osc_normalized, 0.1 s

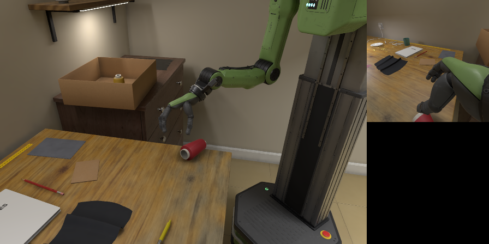R 560 -138 875, 38 42 -83, 82 -56 9, 64, tips 15 7 124, 21 85 126, 4 87 125, -13 87 122. Camera 945 513 1322, -47 -74 -48, -84 53 0

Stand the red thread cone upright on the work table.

[-0.015, 0.007, 0.000, -0.075, 0.025, 0.072, -0.37, 0.000, 0.000, 0.000, 0.000, 0.000, 0.000, 0.000, 0.000, 0.000, 0.000, 0.000, 0.000]
